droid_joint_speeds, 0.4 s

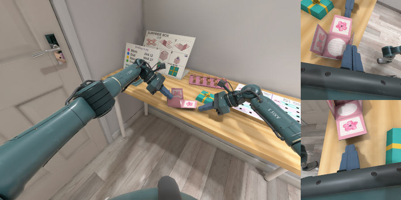R joints 51 37 -42 69 -85 71 -62, 592 -192 21, 21 71 -67, 96 -28 0, 0. L joints 78 -4 -59 13 -71 86 -94, 607 -31 74, -19 -76 -62, -97 25 -2, 0. Torso joints 275. Base. Camera 114 10 453, 76 9 -64, 12 -99 0

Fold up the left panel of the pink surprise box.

[0.12, -0.10, -0.07, 0.12, -0.10, -0.04, 0.26, 1.00, 0.00, 0.05, -0.10, 0.24, -0.09, -0.06, 0.17, 1.00, 0.000, 0.000, 0.000, 0.000]
